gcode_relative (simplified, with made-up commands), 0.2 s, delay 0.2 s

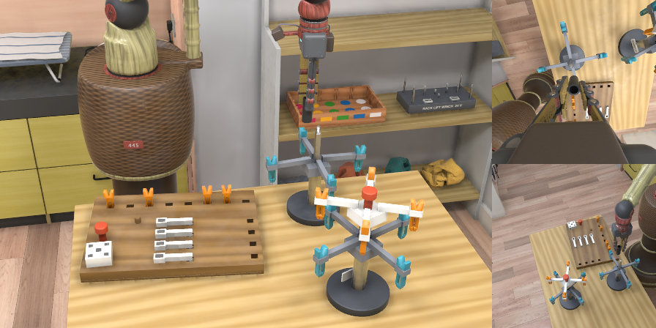R 561 481 334, 0 -1 -100, 100 -1 0, 24. Camera 1973 252 1059, -84 5 -54, 6 100 0

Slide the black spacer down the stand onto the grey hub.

G91 G1 X-1.9 Y12.1 Z-1.6 A0.0 B0.0 C0.0 S19.5
